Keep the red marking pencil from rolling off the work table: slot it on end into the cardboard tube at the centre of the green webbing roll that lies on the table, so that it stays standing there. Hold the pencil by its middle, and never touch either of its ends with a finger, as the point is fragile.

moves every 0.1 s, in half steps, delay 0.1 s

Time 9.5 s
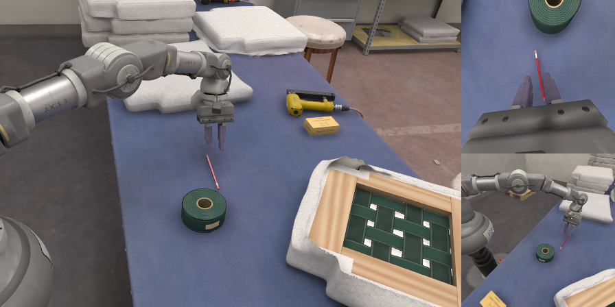C537 R508679484509595469403500475026e451601439

Re498520496
R498500499e498522496
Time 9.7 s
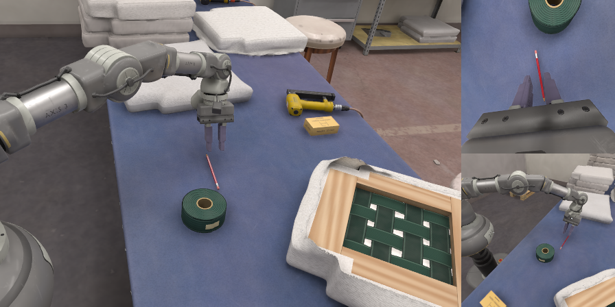C537 R508679484509595469403501475026e451603439

Re498520496
Re497518498
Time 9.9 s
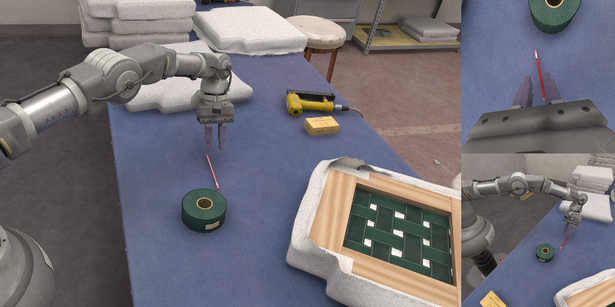C537 R508679484509595469403500475026e451604438

hold
R500500500
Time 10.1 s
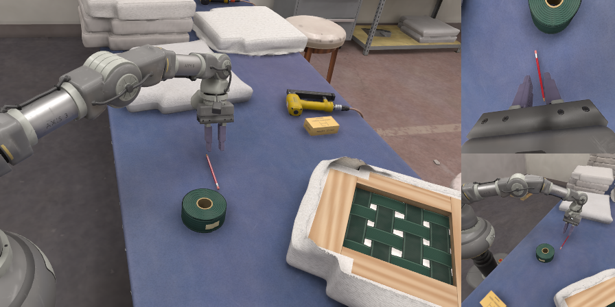C537 R508679484508595469403500475026e450606438

hold
hold
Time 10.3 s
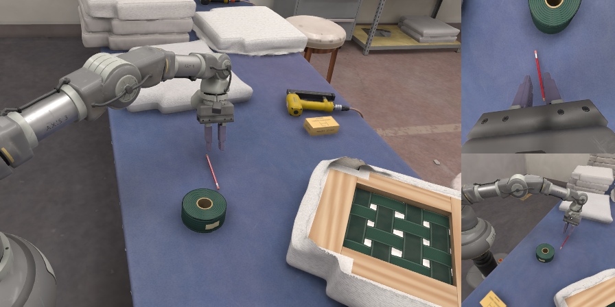C537 R508679484508595469403500475026e450606438

hold
hold
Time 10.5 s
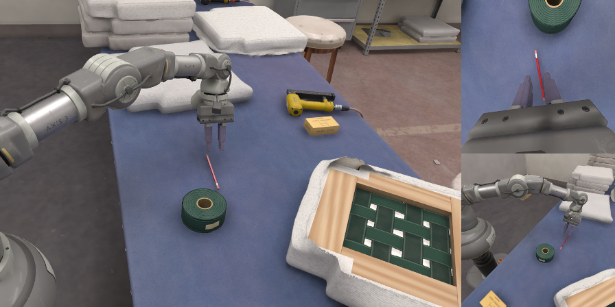C537 R508679484508595469403500475026e450607438

R501512498
R501526498
